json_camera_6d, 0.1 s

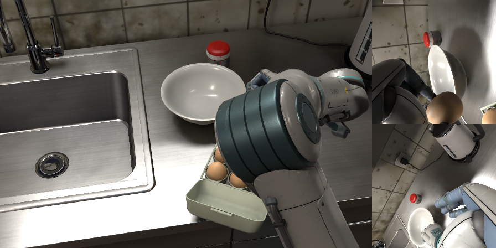R 311 -156 680, -90 -7 43, 43 -3 90, 93, tips 15 -10 122, 21 103 119, 4 105 123, -13 105 119, -28 101 98. L 124 -24 941, -75 46 48, -2 71 -71, 13, tips 15 -23 122, 15 -68 123, 7 -33 70, -8 -28 64, -17 -31 56. Camera 802, -3 -69 -72
{"right": {"position": [0.311, -0.156, 0.680], "rotation": [0.054, -0.997, -0.062, 0.429, -0.033, 0.903], "gripper": 0.093, "thumb": [0.015, -0.010, 0.122], "index": [0.021, 0.103, 0.119], "middle": [0.004, 0.105, 0.123], "ring": [-0.013, 0.105, 0.119], "little": [-0.028, 0.101, 0.098]}, "left": {"position": [0.124, -0.024, 0.941], "rotation": [0.662, 0.540, 0.520, -0.020, 0.706, -0.708], "gripper": 0.013, "thumb": [0.015, -0.023, 0.122], "index": [0.015, -0.068, 0.123], "middle": [0.007, -0.033, 0.070], "ring": [-0.008, -0.028, 0.064], "little": [-0.017, -0.031, 0.056]}}

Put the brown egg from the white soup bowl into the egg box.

{"right": {"position": [0.311, -0.156, 0.679], "rotation": [0.054, -0.997, -0.062, 0.429, -0.033, 0.903], "gripper": 0.093, "thumb": [0.015, -0.010, 0.122], "index": [0.021, 0.103, 0.119], "middle": [0.004, 0.105, 0.123], "ring": [-0.013, 0.105, 0.119], "little": [-0.028, 0.101, 0.098]}, "left": {"position": [0.147, 0.001, 0.926], "rotation": [0.549, 0.559, 0.622, 0.062, 0.714, -0.697], "gripper": 0.000, "thumb": [0.016, -0.039, 0.118], "index": [0.017, -0.053, 0.120], "middle": [0.007, -0.032, 0.071], "ring": [-0.008, -0.029, 0.063], "little": [-0.016, -0.031, 0.058]}}
